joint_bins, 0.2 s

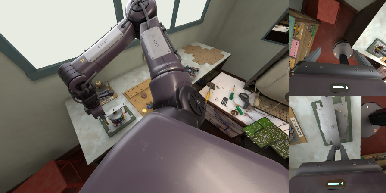R joints -54 138 48 121 -63 14 101, 413 -194 130, 0 0 -100, -87 49 0, 16. L joints 146 25 -133 95 -75 48 146, 493 181 336, 0 0 -100, 0 -100 0, 110. Torso joints 726. Base. Head -63 50. Camera 87 -68 612, 28 -57 -77, -89 -45 0

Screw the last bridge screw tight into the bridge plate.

135 133 120 128 136 131 41 36 128 128 128 127 128 128 128 255 128 128 128 128 128 128
